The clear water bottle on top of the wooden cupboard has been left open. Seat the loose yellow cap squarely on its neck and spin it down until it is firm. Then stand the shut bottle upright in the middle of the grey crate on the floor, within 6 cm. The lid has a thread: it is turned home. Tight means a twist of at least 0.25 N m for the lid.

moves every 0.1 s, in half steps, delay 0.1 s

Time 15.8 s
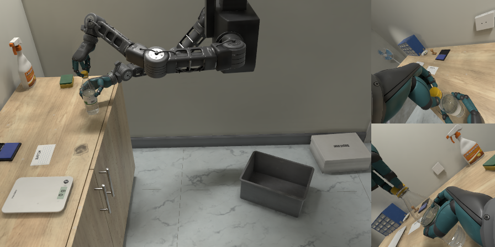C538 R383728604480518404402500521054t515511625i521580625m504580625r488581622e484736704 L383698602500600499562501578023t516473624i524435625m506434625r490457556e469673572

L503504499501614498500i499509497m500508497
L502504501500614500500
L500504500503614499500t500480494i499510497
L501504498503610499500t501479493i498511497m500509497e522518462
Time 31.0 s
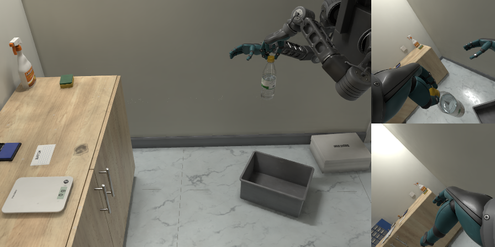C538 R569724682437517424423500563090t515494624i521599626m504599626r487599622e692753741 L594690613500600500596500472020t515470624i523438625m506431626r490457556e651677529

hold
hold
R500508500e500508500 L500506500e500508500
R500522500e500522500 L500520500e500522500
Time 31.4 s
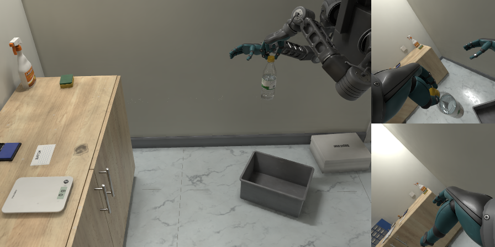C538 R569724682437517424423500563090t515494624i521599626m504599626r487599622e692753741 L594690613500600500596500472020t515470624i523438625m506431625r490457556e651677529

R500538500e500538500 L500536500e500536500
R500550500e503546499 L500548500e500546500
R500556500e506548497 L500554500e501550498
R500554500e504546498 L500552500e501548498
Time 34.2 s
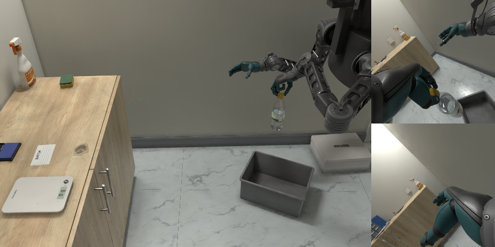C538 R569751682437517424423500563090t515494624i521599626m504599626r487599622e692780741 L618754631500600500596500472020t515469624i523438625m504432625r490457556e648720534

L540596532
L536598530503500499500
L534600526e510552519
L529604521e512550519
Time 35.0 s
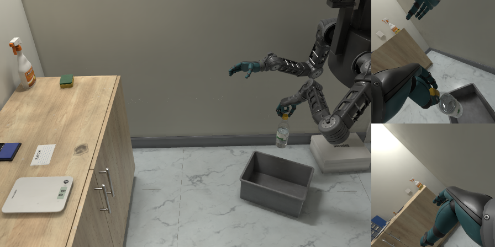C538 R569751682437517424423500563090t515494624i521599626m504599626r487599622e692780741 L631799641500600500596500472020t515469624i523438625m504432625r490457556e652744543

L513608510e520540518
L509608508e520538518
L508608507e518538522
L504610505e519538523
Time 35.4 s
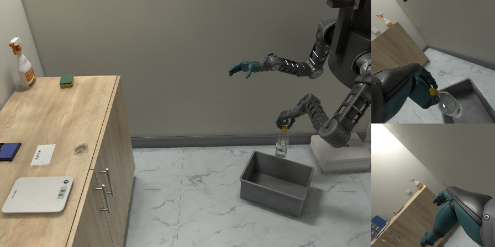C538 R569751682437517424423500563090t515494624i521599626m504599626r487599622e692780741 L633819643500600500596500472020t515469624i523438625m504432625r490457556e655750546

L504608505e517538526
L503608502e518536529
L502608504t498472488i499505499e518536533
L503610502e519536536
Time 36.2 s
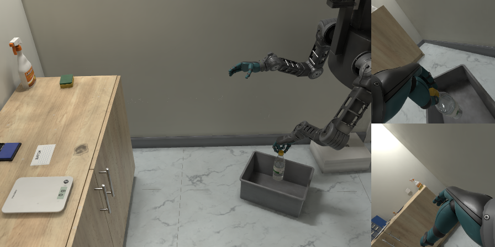C538 R569751682437517424423500563090t515494624i521599626m504599626r487599622e692780741 L634868644500600500596500472020t513469624i523438625m505431625r490457556e664768562

L499604502e526536560
L500590500e523530557
L500570500t502472488e520524550
L500546500
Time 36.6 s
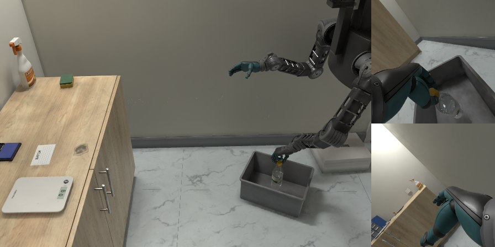C538 R569751682437517424423500563090t515494624i521599626m504599626r487599622e692780741 L634887644500600500596500472020t513469624i523438625m505431625r490457556e668774574

L498526499
L498510499
L500502500
hold
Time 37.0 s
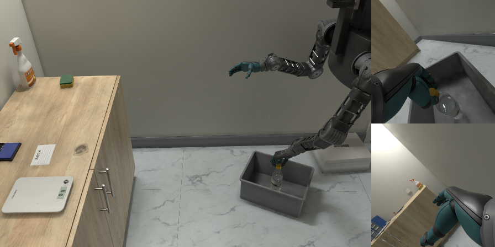C538 R569751682437517424423500563090t515494624i521599626m504599626r487599622e692780741 L634891644500600500596500472020t513469624i523438625m505431625r490457556e670776577

hold
L500500500
L498504499
L498508499
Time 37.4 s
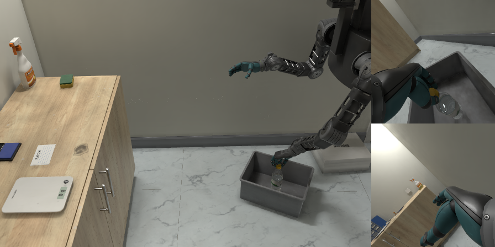C538 R569751682437517424423500563090t515494624i521599626m504599626r487599622e692780741 L634892644500600500596500472020t513469624i523438625m505431625r490457556e670776578

L500510500
L500510500
L499510502
L498510499
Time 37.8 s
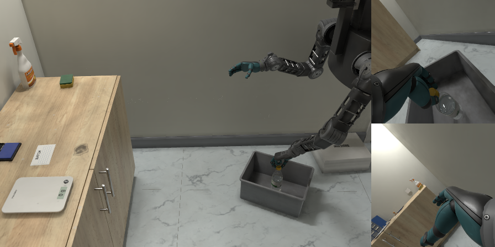C538 R569751682437517424423500563090t515494624i521599626m504599626r487599622e692780741 L634894644500600500596500472020t513469624i523438625m505431625r490457556e671777580

L499510502
L500510500
L500510500
L500510500
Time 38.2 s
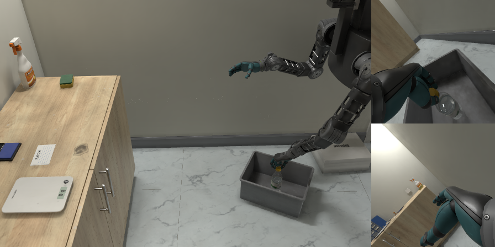C538 R569751682437517424423500563090t515494624i521599626m504599626r487599622e692780741 L634897644500600500596500472020t513469624i523438625m505431625r490457556e672777582

L500508500
L500508500
L498510499t503472489i499506498
L497510501
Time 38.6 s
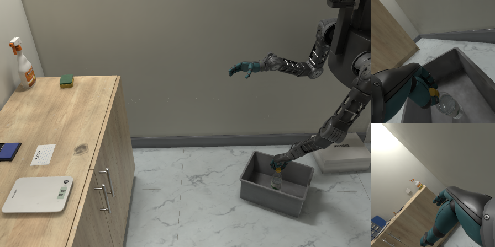C538 R569751682437517424423500563090t515494624i521599626m504599626r487599622e692780741 L634899644500600500596500472020t514469624i523438625m505431625r490457556e673778585

L500498500
hold
hold
hold
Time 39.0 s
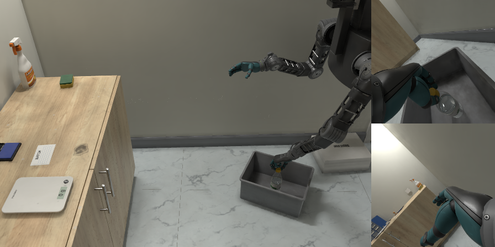C538 R569751682437517424423500563090t515494624i521599626m504599626r487599622e692780741 L634899644500600500596500472019t515470624i523438625m505432625r490457556e673778585

hold
hold
L500500500t500474490i499505498m501519491
Lt500488497i499502500m501509497
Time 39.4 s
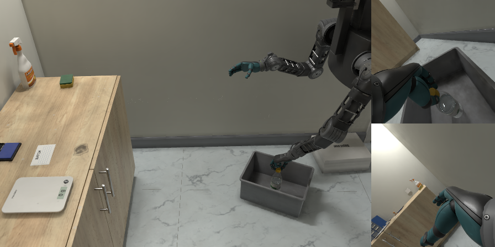C538 R569751682437517424423500563090t515494624i521599626m504599626r487599622e692780741 L634899644500600500596500472020t515470624i523438625m505432625r490457556e673778585

Lt500501500i500499500m499500500
Lt500502500i500498500m499498500
L498500499t500504500i500496500m499496500
Lt500509500i500489500m501491500r500501503
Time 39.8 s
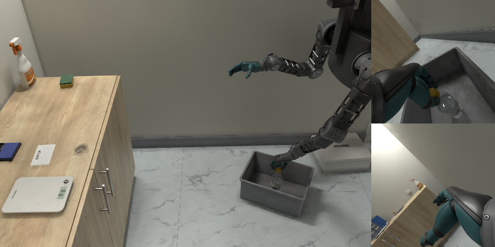C538 R569751682437517424423500563090t515494624i521599626m504599626r487599622e692780741 L634899644500600500596500472026t515473624i523436625m504429625r490457556e673778585

Lt500510500i500488500r500502506
Lt500507500i500493500m502498500r500503507
Li500497500r500502506
L500490500t500513500i500487500m501490500r500501504
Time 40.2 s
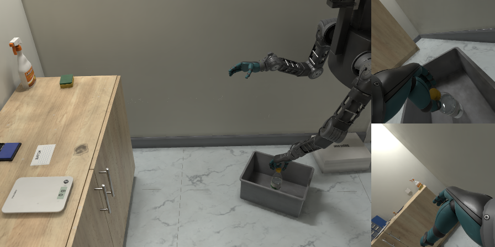C538 R569751682437517424423500563090t515494624i521599626m504599626r487599622e692780741 L634899644500600500596500472043t515482624i523425625m506423625r490460563e673778585

L500476500t500514500i500486500m500487500
L498452499t500511500
L499432497r500500501
L499414497e471472429
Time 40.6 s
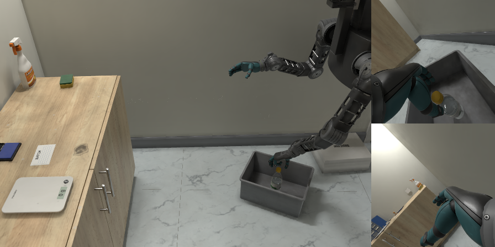C538 R569751682438517424423500563090t515494624i521599626m504599626r487599622e692780741 L634892644500600500596500472068t515495624i523412625m506411625r490460565e672777580

L499402497e469466432
L500406500e473468441
L500420500e483474453
L502444501e488482468
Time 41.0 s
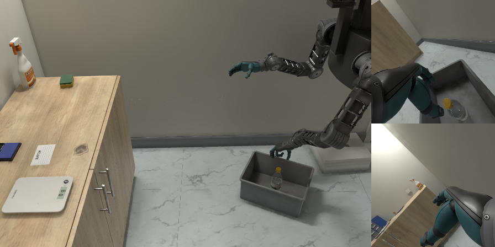C538 R569751682438517424423500563090t515494624i521599626m504599626r487599622e692780741 L634872644500600500596500472070t515496624i523411625m506411625r490460566e666770564

L502462501e492486482
L500480500
hold
hold
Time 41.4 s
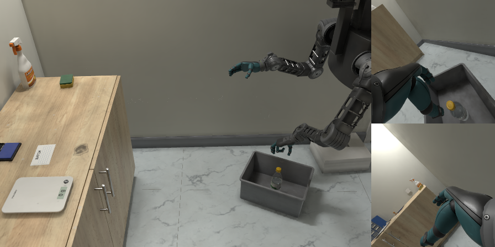C538 R569751682437517424423500563090t515494624i521599626m504599626r487599622e692780741 L634866644500600500596500472070t515496624i523411625m506411625r490460566e665768561

hold
hold
hold
hold
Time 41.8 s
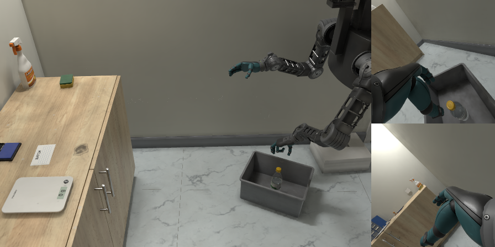C538 R569751682437517424423500563090t515494624i521599626m504599626r487599622e692780741 L634866644500600500596500472070t515496624i523411625m506411625r490460566e665768561

hold
hold
hold
hold
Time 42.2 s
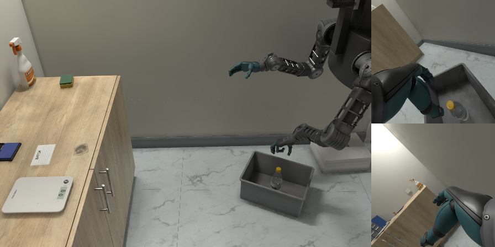C538 R569751682437517424423500563090t515494624i521599626m504599626r487599622e692780741 L634866644500600500596500472070t515496624i523411625m506411625r490460566e665768561

done
